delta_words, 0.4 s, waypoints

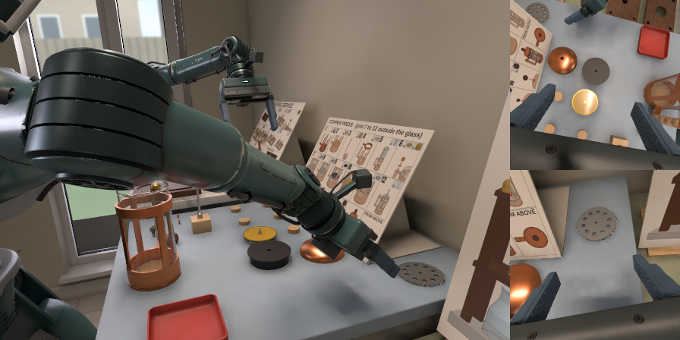R 181 296 519, 63 71 31, 44 0 -90, 94. L -12 86 762, 15 86 -49, -96 0 -29, 98. Base. Camera 367, -1 24 97, 100 6 0

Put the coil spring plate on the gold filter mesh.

R right 112 down 43 away 40 tipaway 1 tipright 1 L up 1 near 1 B500500500
